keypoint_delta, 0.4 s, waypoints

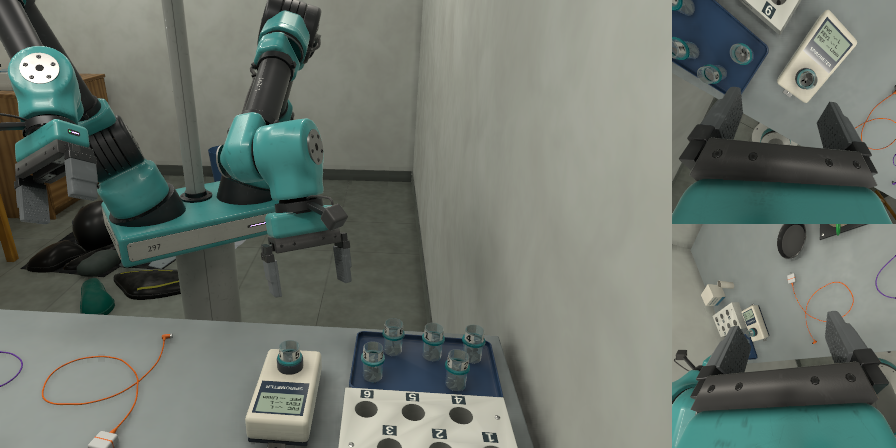R -386 258 661, 22 77 -60, -86 45 26, 94. L -40 377 652, 13 94 -31, -94 2 -35, 94. Camera 542, 0 40 91, 100 0 0

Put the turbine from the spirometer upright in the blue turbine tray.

R500500500500500500500500500 L476547451502496492497501505
